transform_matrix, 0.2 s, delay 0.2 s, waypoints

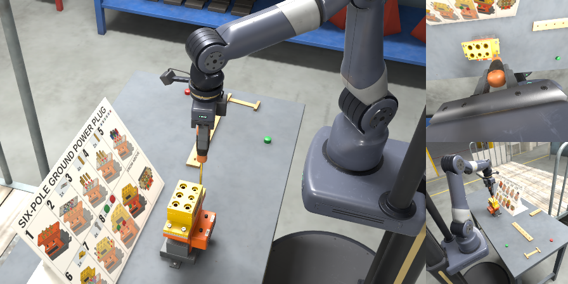R 405 270 1118, 0 0 -100, 19 -98 0, 31. Base. Camera 187 1100 1893, 17 -72 -68, -96 -27 4
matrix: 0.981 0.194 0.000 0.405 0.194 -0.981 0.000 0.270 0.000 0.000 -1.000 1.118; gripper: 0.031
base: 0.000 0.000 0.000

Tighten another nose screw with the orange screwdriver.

matrix: 0.967 -0.257 -0.001 0.406 -0.257 -0.967 0.001 0.271 -0.001 -0.001 -1.000 1.117; gripper: 0.021
